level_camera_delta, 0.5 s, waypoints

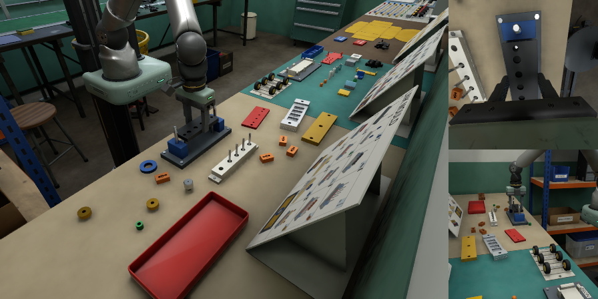R -82 440 672, 0 100 0, -79 0 61, 56. Camera 516, 0 63 78, 100 0 0

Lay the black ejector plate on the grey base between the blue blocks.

R500510500500499500490
